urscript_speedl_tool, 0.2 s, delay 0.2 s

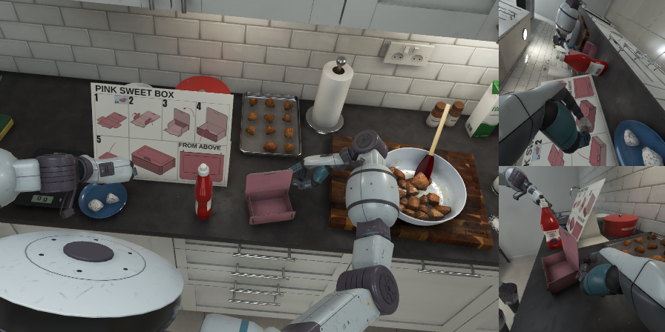R 251 1178 797, -32 81 -49, -84 1 55, 0, tips 44 96 117, 40 136 149, 8 50 80. L -299 1058 766, -15 79 60, -97 1 -25, 15, tips 22 -35 153, 23 -84 154, 9 -56 80. Camera 2121, 6 79 61, 100 -7 0

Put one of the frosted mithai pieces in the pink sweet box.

speedl(in_tool([-0.001, 0.001, -0.001, 0.00, 0.00, 0.00]), a=5) # right
rq_move(255) # right
set_thumb([0.000, 0.000, 0.000]) # right
set_index([0.000, 0.000, 0.000]) # right
set_middle([0.000, 0.000, 0.000]) # right
speedl(in_tool([0.004, -0.146, -0.165, -0.05, 0.09, -0.06]), a=5) # left
rq_move(255) # left
set_thumb([0.000, 0.000, 0.000]) # left
set_index([0.000, 0.000, 0.000]) # left
set_middle([0.000, 0.000, 0.000]) # left
